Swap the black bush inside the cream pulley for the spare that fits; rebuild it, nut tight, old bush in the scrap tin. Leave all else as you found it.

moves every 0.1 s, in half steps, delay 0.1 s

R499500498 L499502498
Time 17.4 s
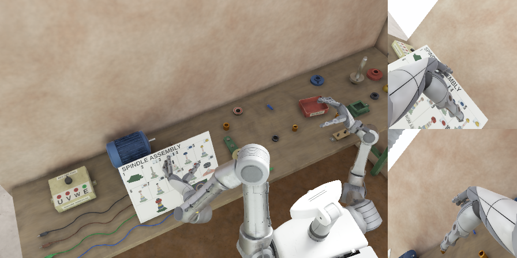C553 R633824516400504504502461592104t509490633i525612635m507613635r489613631e677911454 L475811443518512598598506481104t509510633i525388635m506387635r489387631e536741395

R499498498 L499498498
R501488497e500486500 L501488497e502488499
R501476497e500474500 L501476497e500474500
R500464496e500462500 L500464496e498462501
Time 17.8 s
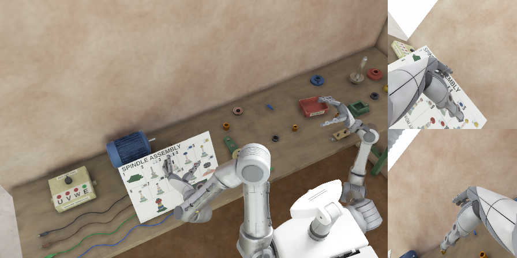C553 R633821516400504504502461592104t509490633i525612635m507613635r489613631e678908454 L475808443518512598598506481104t509510633i525388635m506387635r489387631e537738395

R499456498e502456504 L498456496e506456498
R499446498e504448509 L499446498e515452494
R501450497e503450507 L499450498e511454495
R501456497e501456502 L501458497e502458499
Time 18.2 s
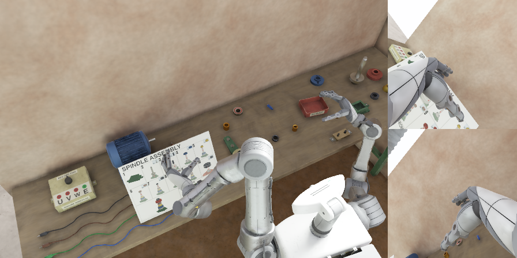C553 R633810515400504504502461592104t509490633i525612635m507613635r489613631e678898455 L475797443518512598598506481104t509510633i525388635m506387635r489387631e539728394

R499460498e500458500 L499462498e498458501
R499458498e500456500 L499460498e500458500
R501458497e501456502 L501458497e502458499
R501458497e501456502 L501458497e502458499
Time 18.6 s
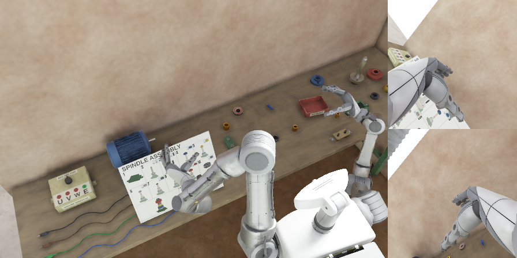C553 R633801516400504504502461592104t509490633i525612635m507613635r489613631e678889455 L475788443518512598598506481104t509510633i525388635m506387635r489387631e539719394

R498458496e501458502 L500460496e500458500
R498458496e500458500 L498460496e500458500
R499458498e501456502 L499460498e502458499
R501462497e500458500 L499462498e501460502
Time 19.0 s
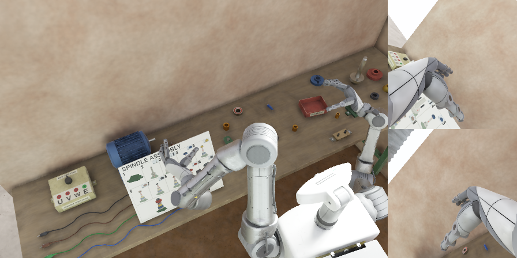C553 R633792516400504504502461592104t509490633i525612635m507613635r489613631e678880455 L475779443518512598598506481104t509510633i525388635m506387635r489387631e539710394

R501460497e498458501 L501460497e501460502
R499460498e498458501 L501460497e500458500
R499462498e499458498 L501462497e496458502
R499470498e497464493 L498472496e485460506
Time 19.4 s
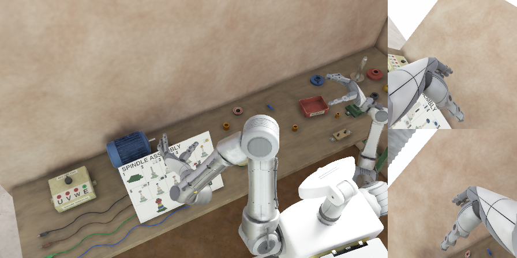C553 R633784516400504504502461592104t509490633i525612635m507613635r489613631e678871454 L475770443518512598598506481104t509510633i525388635m506387635r489387631e538701395

R499482498e495476493 L498482496e488472507
R498494496 Le495490504
hold
hold
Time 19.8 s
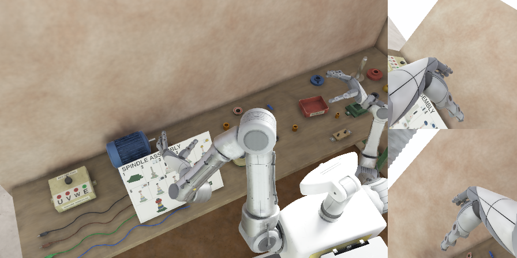C553 R633781516400504504502461592104t509490633i525612635m507613635r489613631e677868453 L475768443518512598598506481104t509510633i525388635m506387635r489387631e536698396

hold
hold
hold
L494504496500498500500
L481508495500496500500
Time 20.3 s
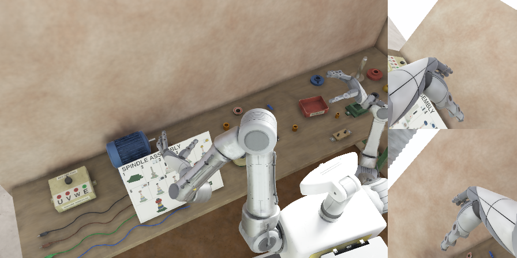C553 R633781515400504504502461592104t509490633i525612635m507613635r489613631e677868453 L475768443518512598598506481104t509510633i525388635m506387635r489387631e536698396

L464514491500492500500e477512523
R499500498 L444520487498490501500e466522538
L429526480496486502500e455528547
L417532472495482504500e443536555
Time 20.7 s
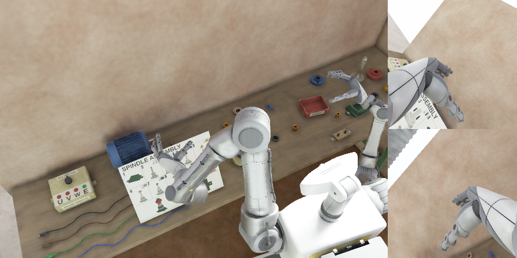C553 R633781516400504504502461592104t509490633i525612635m507613635r489613631e678868454 L466771441512513598599506487104t509510633i525388635m506387635r489387631e528702403

L404538463496480506500e430546560
L395542451492478508500e423560563
L390546440489476511500e418570563
L389546428488476514500e410582560
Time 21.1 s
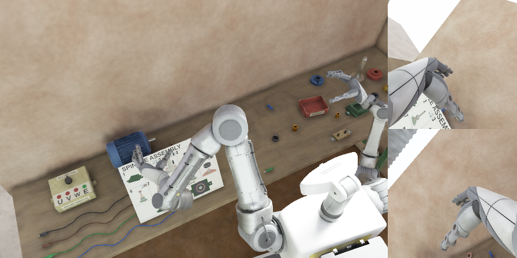C553 R633781516400504504502461592104t509490633i525612635m507613635r489613631e677868453 L444779433497519598599511501104t509510633i525388635m506387635r489387631e512714416

L390544416485478515500e407594553
L393540406481480517500e406602544
L401536401477480518500e408608535
L410530397474484520500e410612523
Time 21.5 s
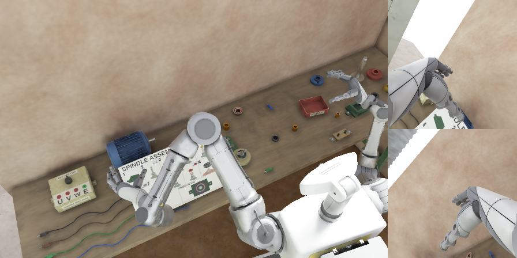C553 R633781516400504504502461592104t509490633i525612635m507613635r489613631e678868454 L421788415480530593596523513104t509510633i525388635m506387635r489387631e491736424

L421522397470488521500e413614511
L432514401470492521500e418616500
L443508407469494520500e426610490
L455504415468498516500e435602480
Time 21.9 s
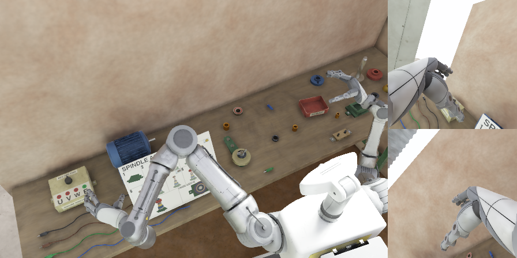C553 R633781515400504504502461592104t509490633i525612635m507613635r489613631e678868453 L404793394469546583591540512104t509510633i525388635m506387635r489387631e473760424

L465502423469500513500e443592474
L472500434470502511500e450586469
L478498444471502508500e461570469
L484496452475502506500e468560470
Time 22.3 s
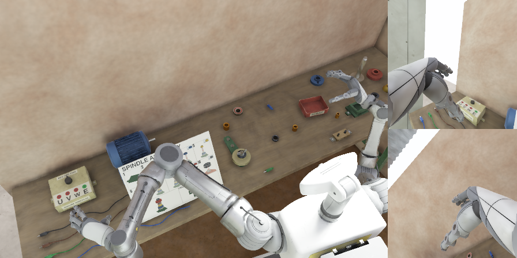C553 R633781515400504504502461592104t509490633i525612635m507613635r489613631e678868454 L397794378465561571587549500104t509510633i525388635m506387635r489387631e462778417

L489496463480502504500e472550471
L493498473484504503500e482534479
L496500480490502502500e489520485
L500500489494500502500e495512493
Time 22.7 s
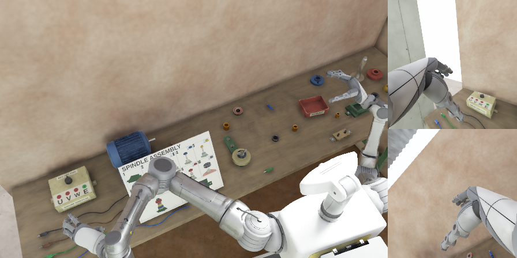C553 R633781515400504504502461592104t509490633i525612635m507613635r489613631e678869454 L394794370465571562586550491104t509510633i525388635m506387635r489387631e457786412

L500498496498500501500e496506495
Le501500502
hold
hold
